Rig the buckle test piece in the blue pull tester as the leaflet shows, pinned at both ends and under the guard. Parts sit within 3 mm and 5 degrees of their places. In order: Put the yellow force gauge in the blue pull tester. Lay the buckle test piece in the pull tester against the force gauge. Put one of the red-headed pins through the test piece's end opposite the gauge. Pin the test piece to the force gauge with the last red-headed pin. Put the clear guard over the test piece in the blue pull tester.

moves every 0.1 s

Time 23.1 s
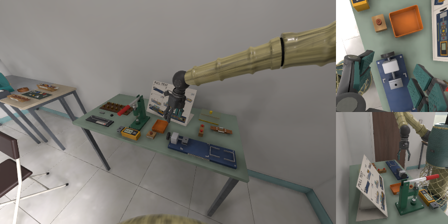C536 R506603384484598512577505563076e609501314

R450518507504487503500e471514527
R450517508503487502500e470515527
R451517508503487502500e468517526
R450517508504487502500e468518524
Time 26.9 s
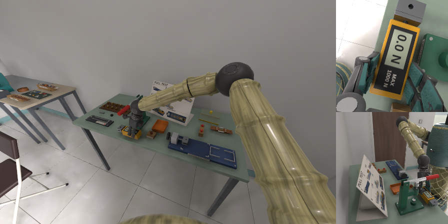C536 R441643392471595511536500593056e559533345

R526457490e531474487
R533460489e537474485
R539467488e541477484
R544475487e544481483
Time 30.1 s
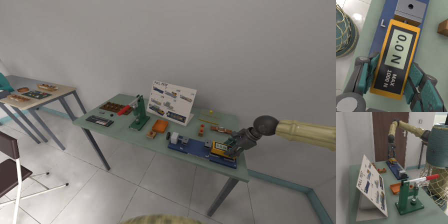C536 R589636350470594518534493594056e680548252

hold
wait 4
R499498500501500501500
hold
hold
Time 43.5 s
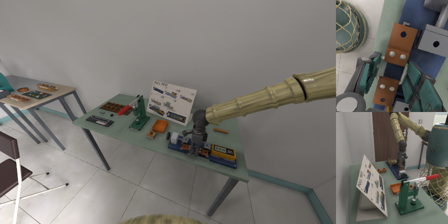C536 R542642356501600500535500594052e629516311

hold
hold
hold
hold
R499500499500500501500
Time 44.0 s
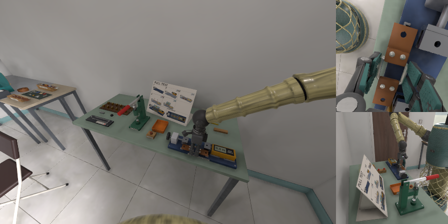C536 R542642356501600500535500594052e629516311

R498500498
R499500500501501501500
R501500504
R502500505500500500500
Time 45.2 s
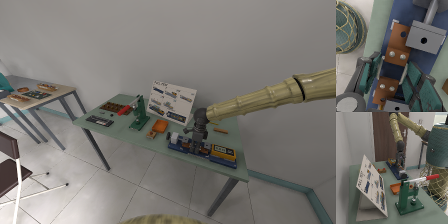C536 R543643361499600500535500594052e630517312

R502499505e503504501
R502500505
R502500505
R501499505
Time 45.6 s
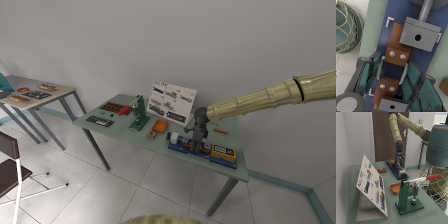C536 R544643363499600500535500593052e631519312

R501499505
R501500505
R502500505
R502501505
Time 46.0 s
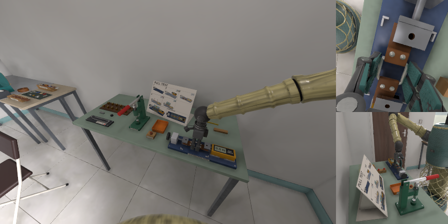C536 R545643365499600500535500594052e631519312

R501501505
R501501505
hold
hold
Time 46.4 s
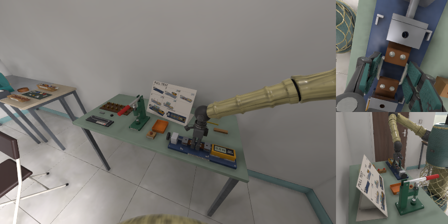C536 R546644367499600500535500594052e631520313

R500500500
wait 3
R500500500500500500511
hold
hold
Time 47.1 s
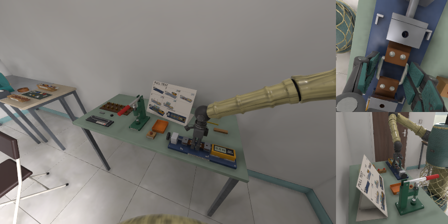C536 R546644367499600501535500594058e631520313

hold
R499496500
R499488500
R501480502e504494492
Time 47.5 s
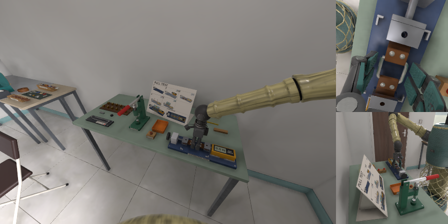C536 R546642367499600500535500594063e631519312

R504474506e506494490
R508476516e505497492
R515484528e503502498
R519493537500500499481e503508504
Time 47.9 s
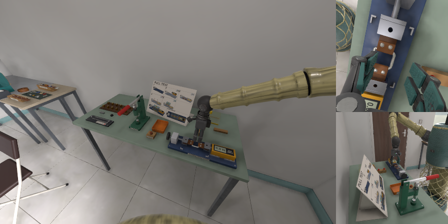C536 R550631375499600500535500594063e634517309

R522499542e501512508
R522502541e500514509
R521503538
R517504530
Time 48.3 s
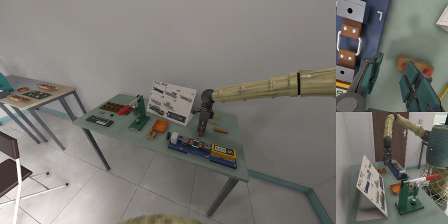C536 R558631390500600500535500594044e634523312

R511503521
R505501511
R501500504
hold
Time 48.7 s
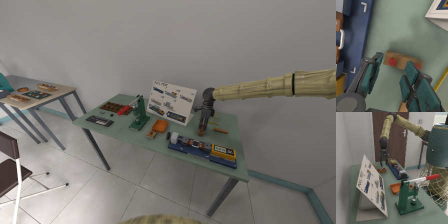C536 R562632398500600500535500594044e633525314

hold
R500506500500499500492
R500513500
R500518500e501509505
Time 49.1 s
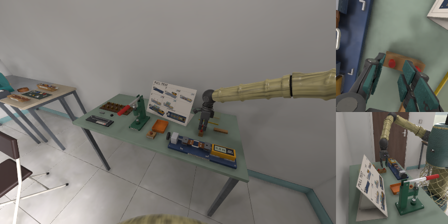C536 R562636399500600500535500594036e633526315

R500519500e501510506
R500517499e500508505
R500512499e499506504
R500506500e500504502
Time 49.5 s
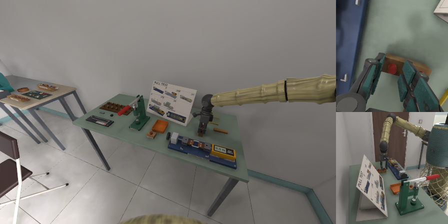C536 R563643398500600500535500594036e633530317

hold
hold
R499500499500500500464
hold
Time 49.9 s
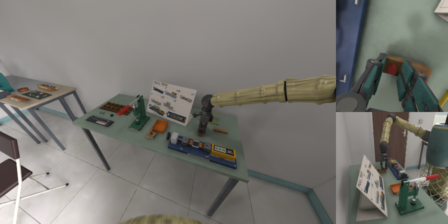C536 R562643398500600500535500594022e633530318

hold
R500499500
hold
hold
hold
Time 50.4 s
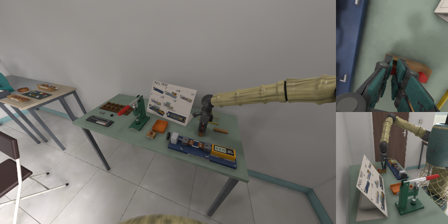C536 R563643398500600500535500594010e633530318

R500492500
R500481500
R499468499
R497460498e501483488
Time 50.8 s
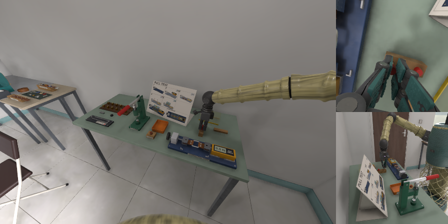C536 R563636398500600501535500594010e633526315

R491462493e500484489
R483471487e497484492
R474484480e492485497
R465495473e488487501
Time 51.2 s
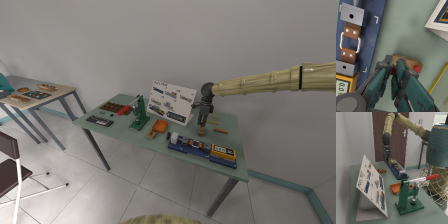C536 R557623394500600501535499594010e631519311

R460502469e485489504
R459506468e483491507
R461507470500500500500e482491508
R466505474e483492507
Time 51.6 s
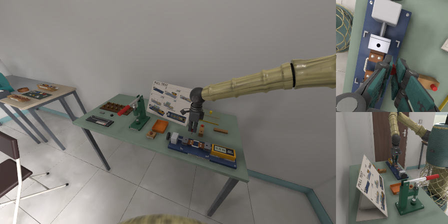C536 R538625379501600501535499594010e624514314

R475503481
R485502488
R493501494
hold
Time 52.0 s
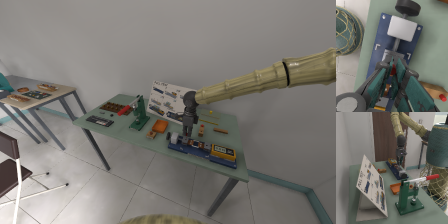C536 R531626373500600501535499594010e620511315

hold
hold
R499503500
R498507500
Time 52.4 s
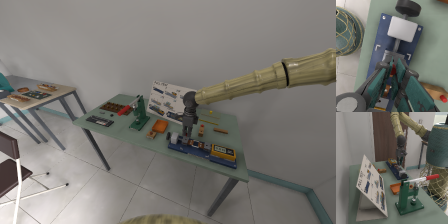C536 R530627373500600501535499594010e620512315

R499510500
R500512500
R500513500
R500514500e500509506
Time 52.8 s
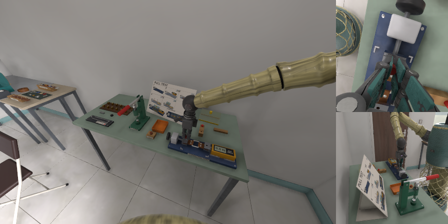C536 R530632373500600501535499594010e618513317

R500514500
R500511500
R499505500
hold
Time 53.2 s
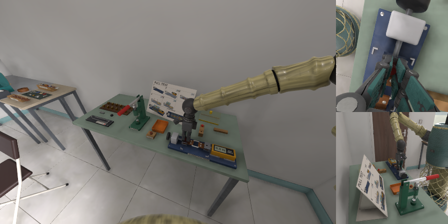C536 R530636373500600501535499594010e618516319

hold
R500500500500500500526
hold
hold
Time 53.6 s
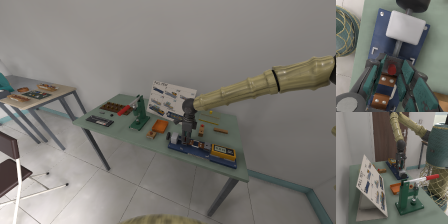C536 R530636373500600501535499594033e618516319

hold
R500499500
R500493500
R500486501
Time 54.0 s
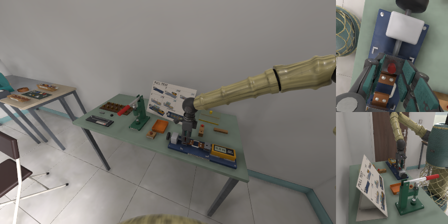C536 R530634373500600501535499594036e618515319

R504479504
R509478509
R517485518e513504494
R524493525
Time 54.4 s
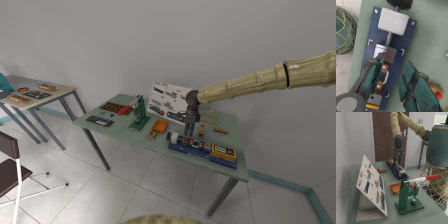C536 R536626379500600501535499594036e622514316

R530499531
R532502534500500500508
R532504535e511517503
R532505534e510518504
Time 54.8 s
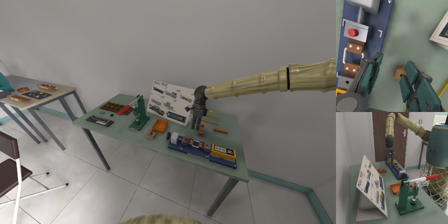C536 R550627394500600500535500594044e627519316

R533508534e508516505
R532509533e505515506
R528509530e503515507
R523508526e502514506
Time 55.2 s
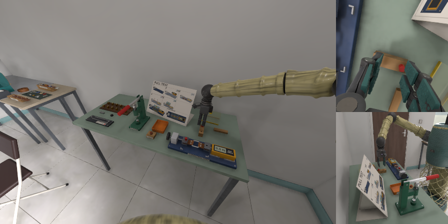C536 R564631408500600500535500594044e630527318

R516506518
R510503511
R504501505
hold
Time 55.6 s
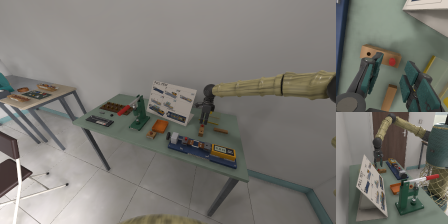C536 R568633412500600500535500594044e630530320

hold
hold
R500505500500500500492
R500512500
R500518500
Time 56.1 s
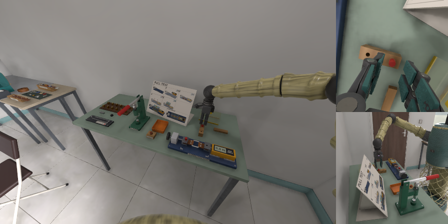C536 R568635412500600500535500594036e630531320

R501519500
R500517500
R499512500e501508503
R499506500
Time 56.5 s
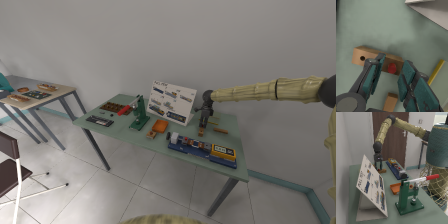C536 R568643413500600500535500594036e629534322

hold
hold
R500500500500500500464
R500500500
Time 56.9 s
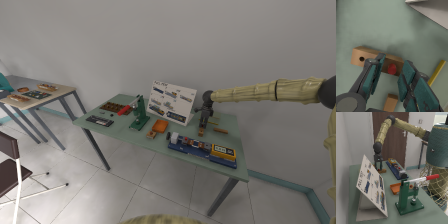C536 R568643413500600500535500594035e630535322

hold
hold
hold
hold
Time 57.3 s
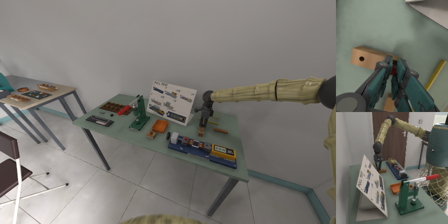C536 R568643413500600500535500594010e630535322

hold
hold
R500491500
R500481499
R499469499
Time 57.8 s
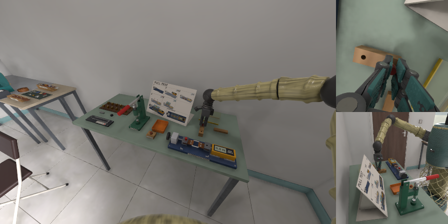C536 R568639412500600500535500594010e630532321

R499461497e503484490
R498462490e506483486
R497470481e508483483
R495482469e512484480
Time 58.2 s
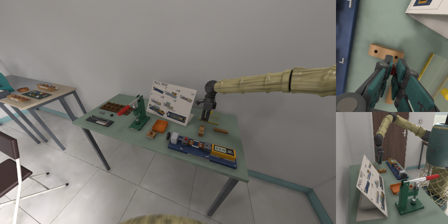C536 R567625409500600501535499594010e632525315

R494493458e515486478
R493501451e516488477
R492504448e516490477
R492506448e515491478
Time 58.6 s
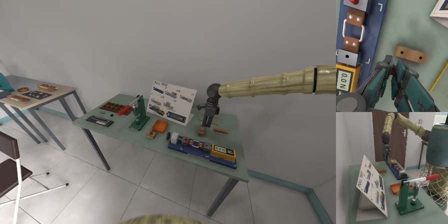C536 R565623391500600501535499594010e639519305

R492506449e513492479
R493505452e512494481
R493504457e510495484
R495504469e507497489
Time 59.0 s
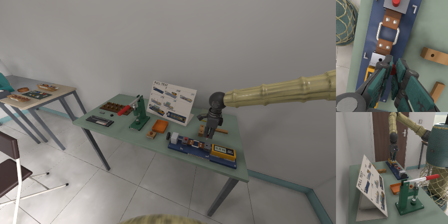C536 R561625367500600501535499594010e644516296

R497502481
R498501491
hold
hold
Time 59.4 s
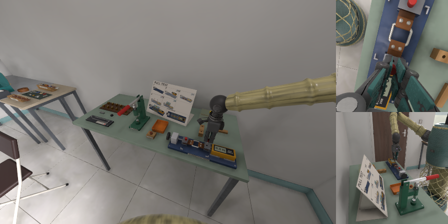C536 R561626361500600500535500594010e645515294

hold
R500503501
R501507501
R501510501
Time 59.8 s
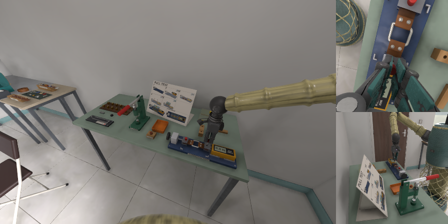C536 R561628362500600500535500594010e645516295

R500512500
R500514500
R500514500e499507507
R499512500e500507506
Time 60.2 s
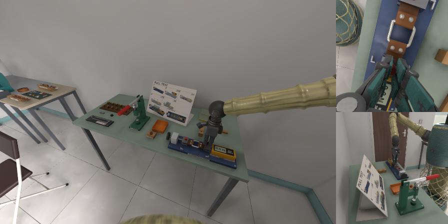C536 R561634362500600500535500594010e645518297

R499510500e499505505
R499506499
hold
hold
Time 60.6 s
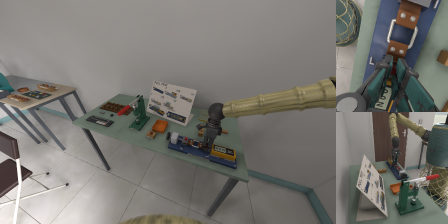C536 R561636362500600501535499594010e645519299

R500500500
R500500500500501500526
hold
hold
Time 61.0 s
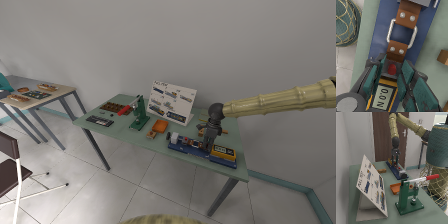C536 R561636362500600500535500594033e645519299

hold
R500499500
R500491500
R500482501
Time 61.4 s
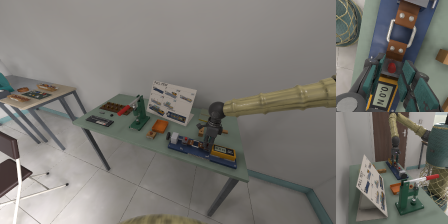C536 R561634362500600500535500594036e645518298

R501476505500501500500e502493492
R503475511500504500500e501494493
R507481518500510500500e498495497
R509489524499515500500e495497503
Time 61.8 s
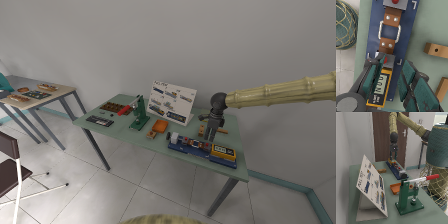C536 R563624368500600501545500589036e645515295

R510495528499518500500e492498508
R510499531500519500500e491499510
R511499532501518499500e491500511
R512499531501518499500e491501511
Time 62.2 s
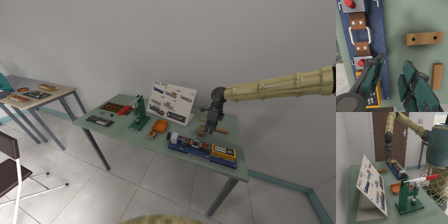C536 R568624381500600500568500573036e641515299

R512499531500518500500e490501511
R511499531500518500500e490501512
R511499532501518500500e490502512
R511499532501519500500e489502513
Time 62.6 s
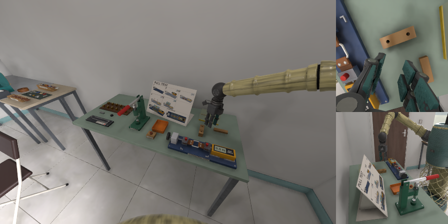C536 R573623396500600500586500551036e637516305

R512499531501519499500e488503513
R511499531500518499516
R511499531500518500500
R512499532501518500500
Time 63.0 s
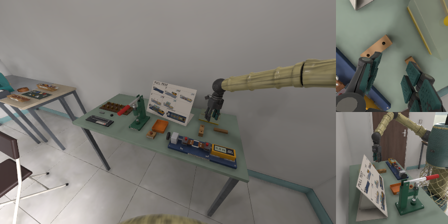C536 R579623410500600500597500524053e631517311

R512499531501518500500e488507516
R512500531501518500500e488508516
R511500532501518500500e486508516
R511500532500519499500e485510517
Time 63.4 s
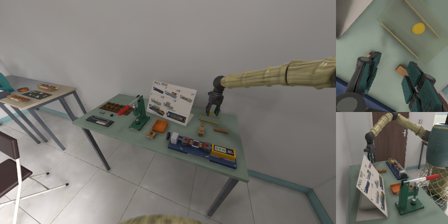C536 R583623422499600500600501500052e625521318

R511499531500519499500
R512500532501518500500
R512500531501518500500
R511500530501517499500
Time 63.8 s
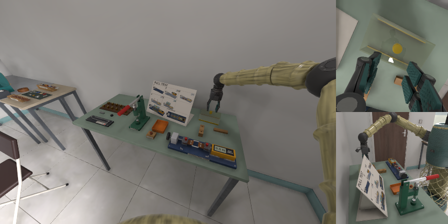C536 R589623436499600500596500471052e618526326

R508500525501514499500e487513514
R505500517500510500500
R504499508500505500500
hold
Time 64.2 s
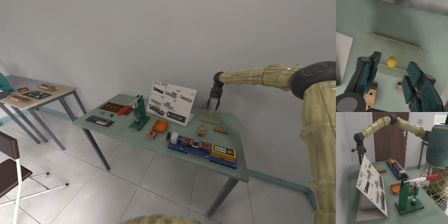C536 R591623444500600500590500457052e613531331

hold
hold
R500507500501500500492
R500515499
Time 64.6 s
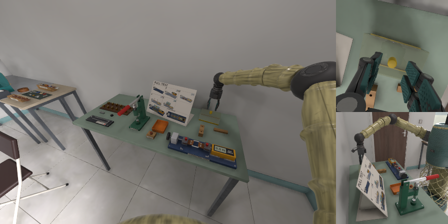C536 R592625444500600501590500457044e613531331

R500520499
R499520500
R499517500500500499500
R500513499
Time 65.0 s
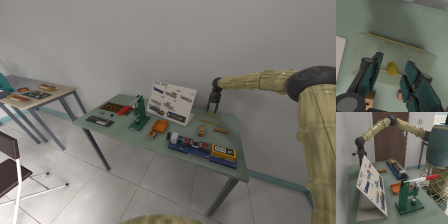C536 R591633444500600500590500457044e613534332

R500507499
hold
R499500500
R499500500500500500460
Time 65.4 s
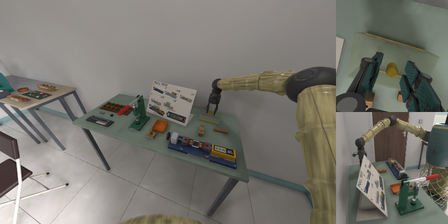C536 R591634444501600500590500457044e613535333

R499499500500500500460
R500499500500500500460
R500499500500500500469
hold
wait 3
